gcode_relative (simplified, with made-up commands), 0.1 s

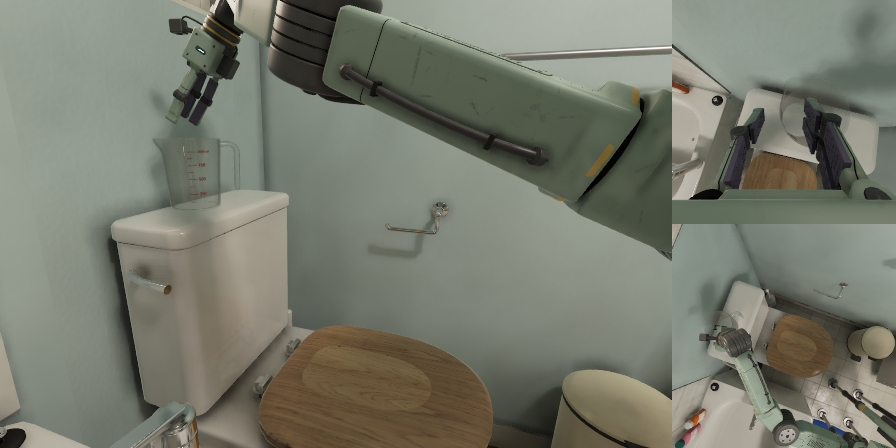R 926 -261 1012, 55 8 -83, 23 -97 6, 50. Camera 418 305 986, 32 -91 -26, -94 -34 1

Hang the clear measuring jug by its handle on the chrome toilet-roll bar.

G4 P0
